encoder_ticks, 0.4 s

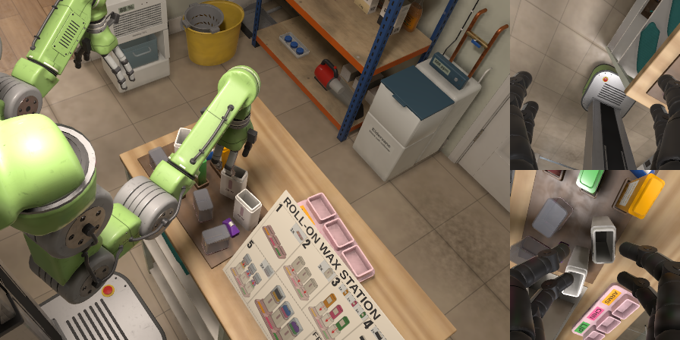R joints -15 -6 71 52 110 159 102, 507 -82 185, 0 0 -100, 92 40 0, 51, tips 18 -33 147, 18 33 147, -18 33 147, -18 -33 147. L joints 26 -40 97 59 114 155 -157, 394 347 195, 0 0 -100, 42 -91 0, 126, tips 18 74 147, 18 -74 147, -18 -74 147, -18 74 147. Torso joints 813. Base. Camera 48 -594 1133, 42 39 -82, 78 -62 10
1873,1977,2853,2645,3301,3857,3211,51,18,-33,147,18,33,147,-18,33,147,-18,-33,147,2342,1592,3147,2721,3344,3812,263,126,18,74,147,18,-74,147,-18,-74,147,-18,74,147,813,0,0,2048

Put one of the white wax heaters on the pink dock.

1871,1970,2860,2648,3299,3859,3210,51,18,-33,147,18,33,147,-18,33,147,-18,-33,147,2345,1585,3150,2727,3344,3812,261,126,18,74,147,18,-74,147,-18,-74,147,-18,74,147,813,25,-5,2059
